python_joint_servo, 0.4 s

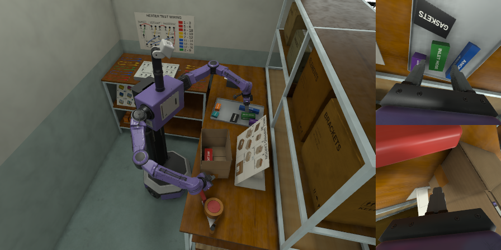R joints 72 48 103 64 -25 -80 -39, 630 -218 82, 12 80 -59, -91 33 25, 0. L joints 115 76 64 95 -64 -96 75, 528 468 115, 18 9 -98, -46 89 0, 63. Torso joints 785. Base. Camera 927 -859 1276, -42 56 -72, 81 59 -1
right.servo_j([1.259, 0.841, 1.803, 1.118, -0.429, -1.400, -0.681])
right.gripper.move(0.000)
left.servo_j([2.007, 1.325, 1.118, 1.657, -1.114, -1.668, 1.307])
left.gripper.move(0.063)
torso.move(0.785)
base.move(0.000, 0.000, 0.000)

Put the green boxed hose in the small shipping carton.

right.servo_j([1.260, 0.841, 1.802, 1.119, -0.430, -1.400, -0.680])
left.servo_j([2.006, 1.329, 1.116, 1.648, -1.121, -1.661, 1.301])
